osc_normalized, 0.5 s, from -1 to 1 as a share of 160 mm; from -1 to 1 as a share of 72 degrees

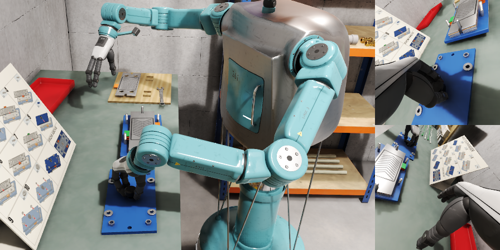R 521 -290 141, 0 0 -100, 76 65 0, 96, tips 15 -12 123, 21 106 124, 4 106 125. L 582 184 23, -6 -2 -100, -44 90 1, 18, tips 16 -29 124, 22 -64 126, 5 -62 125. Base. Camera 799 901 635, -40 -78 -49, -90 43 5

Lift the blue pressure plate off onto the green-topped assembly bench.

[0.002, -0.006, 0.002, 0.000, 0.000, 0.000, -1.00, 0.000, 0.000, 0.000, 0.000, 0.000, 0.000, 0.000, 0.000, 0.000, -0.003, -0.001, -0.030, 0.000, 0.000, 0.000, 0.91, -0.025, 0.216, 0.107, 0.013, -0.129, 0.054, 0.001, -0.098, 0.057, 0.000, 0.000, 0.000]
